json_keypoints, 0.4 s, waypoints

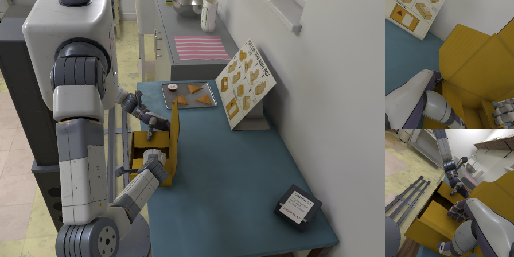R 226 -76 878, 3 26 -97, 8 96 26, 60, tips 15 10 125, 22 85 125, 4 84 125, -13 85 122, -28 87 109. L 286 99 863, 9 -96 -27, -99 -12 12, 96, tips 18 9 123, 21 -106 124, 4 -107 125, -13 -107 121, -29 -105 102. Base. Camera 196 -828 1761, 17 73 -67, 99 -15 8
{"right": {"points": [222.6, -107.4, 993.7, 222.8, -114.5, 867.4, 228.8, -37.8, 888.3], "thumb": [14.9, 9.8, 124.7], "index": [21.7, 85.1, 125.4], "middle": [4.3, 84.0, 124.8], "ring": [-12.7, 84.7, 121.7], "little": [-27.7, 86.6, 109.0]}, "left": {"points": [274.9, 214.4, 895.6, 228.3, 92.3, 869.4, 342.7, 106.7, 856.0], "thumb": [17.5, 8.9, 122.9], "index": [20.8, -105.7, 123.6], "middle": [3.8, -106.7, 125.4], "ring": [-12.7, -107.2, 121.5], "little": [-28.5, -104.7, 102.1]}, "base": [0.0, 0.0, 0.000]}

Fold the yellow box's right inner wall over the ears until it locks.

{"right": {"points": [223.0, -107.1, 992.8, 223.0, -114.4, 866.5, 228.4, -37.6, 887.3], "thumb": [15.0, 9.5, 124.7], "index": [21.3, 85.0, 125.4], "middle": [4.3, 84.6, 125.0], "ring": [-12.7, 84.6, 121.7], "little": [-27.5, 87.4, 108.9]}, "left": {"points": [275.5, 213.7, 895.4, 228.9, 91.8, 868.9, 342.9, 105.6, 856.3], "thumb": [12.6, 7.1, 122.8], "index": [21.1, -106.1, 124.3], "middle": [3.9, -106.5, 125.4], "ring": [-12.7, -106.4, 121.5], "little": [-28.4, -104.9, 102.2]}, "base": [0.1, -0.2, 0.000]}
